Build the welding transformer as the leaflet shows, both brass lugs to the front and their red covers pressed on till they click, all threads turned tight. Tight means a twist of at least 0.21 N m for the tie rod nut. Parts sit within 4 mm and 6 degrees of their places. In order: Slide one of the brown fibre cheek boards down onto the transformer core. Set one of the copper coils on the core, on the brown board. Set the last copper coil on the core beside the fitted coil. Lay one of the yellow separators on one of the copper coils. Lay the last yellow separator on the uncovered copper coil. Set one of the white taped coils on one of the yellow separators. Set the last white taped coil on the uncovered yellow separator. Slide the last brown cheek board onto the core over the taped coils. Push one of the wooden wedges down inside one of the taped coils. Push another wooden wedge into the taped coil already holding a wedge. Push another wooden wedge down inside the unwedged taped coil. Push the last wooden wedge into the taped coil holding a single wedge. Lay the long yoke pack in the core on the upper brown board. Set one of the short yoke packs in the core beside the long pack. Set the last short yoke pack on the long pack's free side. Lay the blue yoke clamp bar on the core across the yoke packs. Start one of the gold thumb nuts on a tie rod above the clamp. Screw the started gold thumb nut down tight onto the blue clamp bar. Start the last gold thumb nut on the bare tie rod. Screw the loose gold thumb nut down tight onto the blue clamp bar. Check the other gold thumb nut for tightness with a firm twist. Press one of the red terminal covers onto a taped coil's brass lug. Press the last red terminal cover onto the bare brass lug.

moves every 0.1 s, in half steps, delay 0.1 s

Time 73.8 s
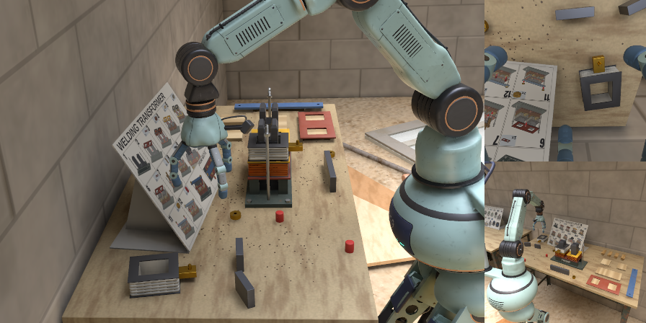C525 R477651546504600499445502416120t500432646i559534647m442534647e551556569

B503516500
B502512500
B501508500
B500504500
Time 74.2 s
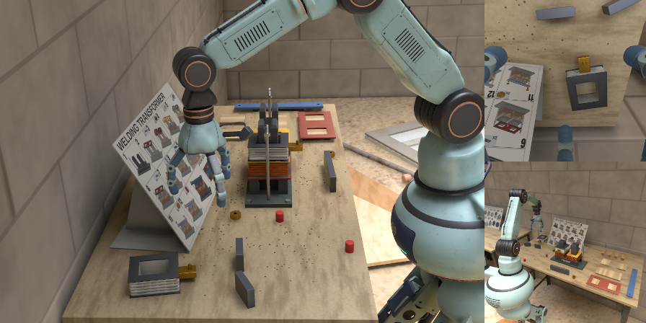C525 R476651539504600499445502416120t500432646i559534647m442534647e551556563

hold
hold
R483510496t500501500i499499500m501499500
R464524489500498500500t500505501i494496501m506496501
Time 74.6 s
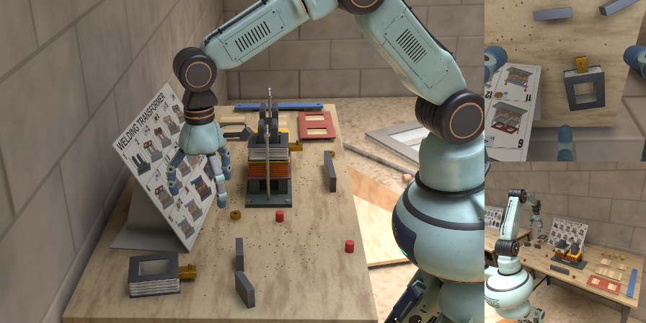C525 R477651539504600499445502416120t500432646i559534647m442534647e551556563

R439548480500492502500t500500501i499500500m501500500
R420568475501488504500t500499500m499501500
R409576472501486504500i502501499
R403576471501486504500
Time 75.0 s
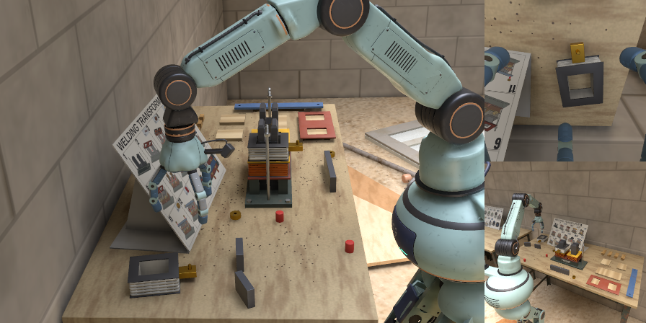C525 R462662534503600500451502413117t500433647i557533647m443533647e535574558

R403576471501486506500
R409574472499488506500
R437564481499492504500
R464554491
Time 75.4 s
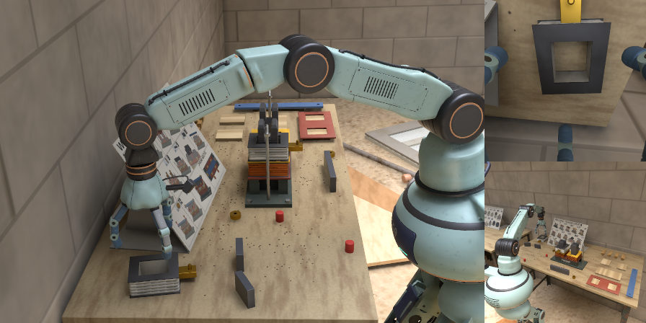C525 R444676529501600500459501409118t500433647i558533646m442534647e524596553

R486528498
R496510499
hold
hold
